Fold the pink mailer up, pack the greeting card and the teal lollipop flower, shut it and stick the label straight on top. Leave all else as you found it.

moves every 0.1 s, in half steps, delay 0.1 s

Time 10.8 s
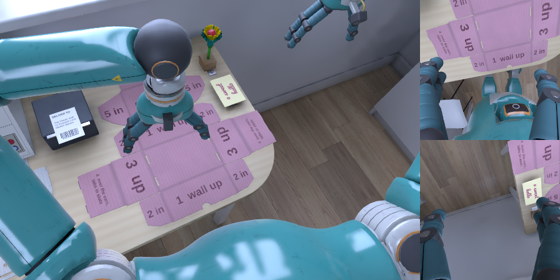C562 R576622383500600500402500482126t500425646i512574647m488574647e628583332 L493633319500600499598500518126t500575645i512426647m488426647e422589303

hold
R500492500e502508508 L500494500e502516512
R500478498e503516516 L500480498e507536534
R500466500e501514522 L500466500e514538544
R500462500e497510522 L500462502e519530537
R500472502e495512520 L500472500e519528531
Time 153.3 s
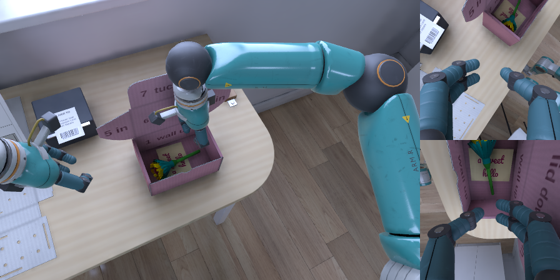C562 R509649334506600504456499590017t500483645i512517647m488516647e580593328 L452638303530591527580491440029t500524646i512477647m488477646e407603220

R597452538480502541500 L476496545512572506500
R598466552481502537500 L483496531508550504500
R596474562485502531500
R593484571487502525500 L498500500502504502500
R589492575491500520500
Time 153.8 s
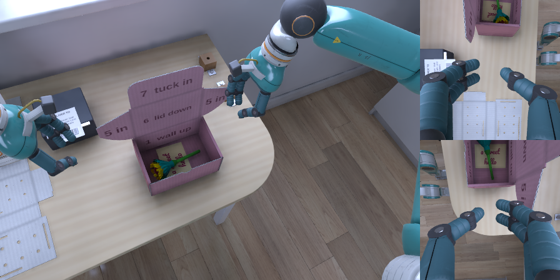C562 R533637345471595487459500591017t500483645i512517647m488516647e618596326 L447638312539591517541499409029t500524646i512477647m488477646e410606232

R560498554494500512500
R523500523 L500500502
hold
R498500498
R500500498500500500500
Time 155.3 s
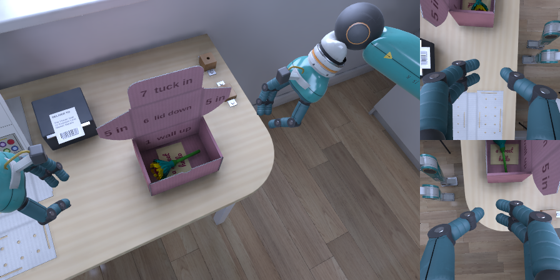C562 R546636338462591483458500591017t500483645i512517647m488516647e628599305 L448638293538591518542500409029t500524646i512477647m488477646e411606212

hold
hold
hold
R477500529t500493500i500506500m500507500 L506502542502498494500
R452500558498502498500 L511504584504498488500
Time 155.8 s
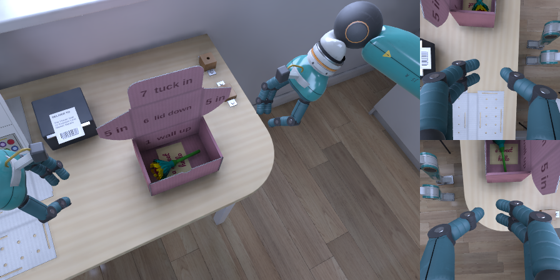C562 R546636338462591483458500591017t500483645i512517647m488516647e628599305 L448638293538591518542500409029t500524646i512477647m488477646e412606213

R441504570496502498500i500506500 L512510604503498486500
R443506570496502498500 L512510604503498486500
R446502566 L514506596503498486500
R448500562500504500500 L511504590504496488500
R466500541500504500500 L506504562
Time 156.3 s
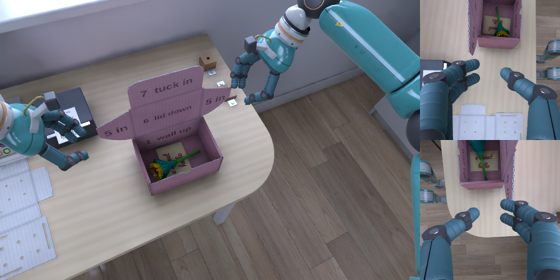C562 R532636355463591480459503591030t500476645i512523647m488523647e603601313 L451639318549585520543497410029t500524646i512477647m488477646e423610234

L503502524502498498500
R500498502
L500498498
hold
R494514498 L506512504
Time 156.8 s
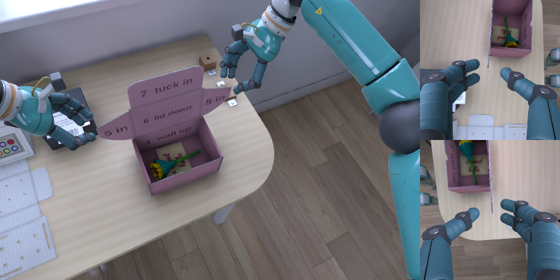C562 R528636360462591481461503592030t500476645i512523647m488523647e593601313 L452640326551583522544497410029t500524646i512477647m488477646e428610241

R488530494500498500500 L516526507
R484538495 L520534511500502500500
R482540495 L521534513
R482538493 L520536511
R484536493500498500500 L520534509
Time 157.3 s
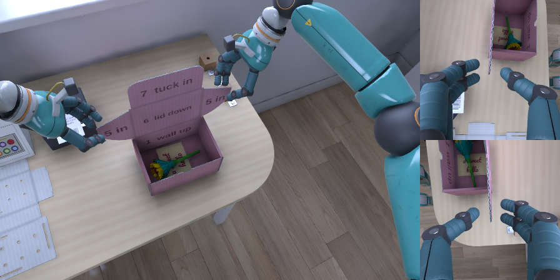C562 R524644359463591480460503592030t500476645i512523647m488523647e593604314 L456646328551583522544497410029t500524646i512477647m488477646e429614242

R490526496 L512522506
L506510502
hold
hold
hold
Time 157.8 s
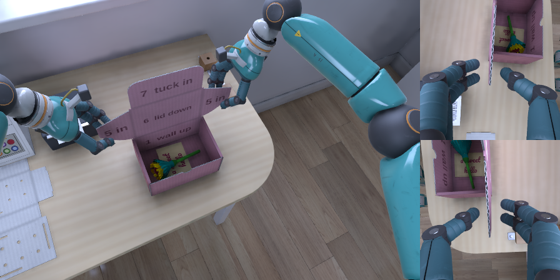C562 R522649358463591480459503591030t500476645i512523647m488523647e593607314 L459651329551583522544497410029t500524646i512477647m488477646e430616243

R500500500
Rt500504500i500495500m500495500 Lt500495500i500505500m500505500
hold
Rt500504500i500495500m500495500 Lt500495500i500505500
Rt500504500i500495500m500495500 Lt500495500i500505500m500505500
Rt500504500i500495500m500495500 Lt500495500i500505500m500505500
Rt500504500i500495500m500495500 Lt500495500i500505500
